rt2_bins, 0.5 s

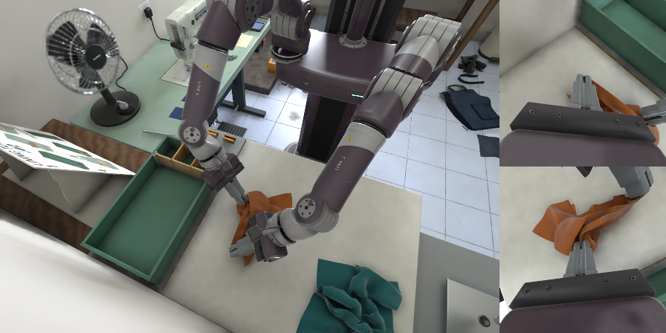R 568 -141 53, 21 58 -79, 94 -34 0, 3. L 699 -92 63, 42 -62 -66, -82 -57 0, 2. Base. Camera 814 15 657, -49 -25 -84, -39 92 -4

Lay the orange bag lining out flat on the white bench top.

0 129 128 125 128 127 125 247 130 127 117 126 127 132 241 128 128 128
